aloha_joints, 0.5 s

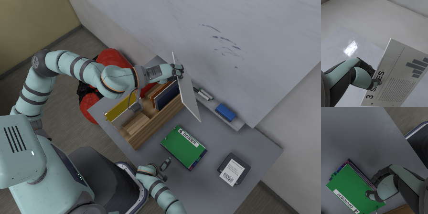R joints 63 63 -95 130 39 -82 -55, 427 -207 831, 95 5 -31, -31 -2 -95, 22, tips 13 22 104, 18 57 105, 3 56 105. L joints 136 31 -82 74 79 -65 77, 565 -134 1373, 65 -13 -75, -64 44 -63, 0, tips 13 -34 104, 17 -45 105, 4 -46 105. Torso joints 252. Base. Camera 308 -381 1872, 26 37 -89, 73 -68 -8
[2.365, 0.541, -1.439, 1.299, 1.378, -1.139, 1.350, 0.00, 0.013, -0.034, 0.104, 0.017, -0.045, 0.105, 0.004, -0.046, 0.105, 1.104, 1.096, -1.663, 2.271, 0.688, -1.437, -0.964, 0.28, 0.013, 0.022, 0.104, 0.018, 0.057, 0.105, 0.003, 0.056, 0.105, 0.252, 0.000, 0.000, 0.000]

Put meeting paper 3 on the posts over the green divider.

[2.365, 0.541, -1.439, 1.299, 1.377, -1.139, 1.350, 0.00, 0.014, -0.051, 0.097, 0.017, -0.035, 0.101, 0.004, -0.041, 0.103, 1.011, 1.016, -1.568, 2.285, 0.414, -1.857, -0.699, 0.28, 0.013, 0.021, 0.104, 0.018, 0.057, 0.105, 0.003, 0.056, 0.105, 0.252, 0.000, 0.000, 0.000]
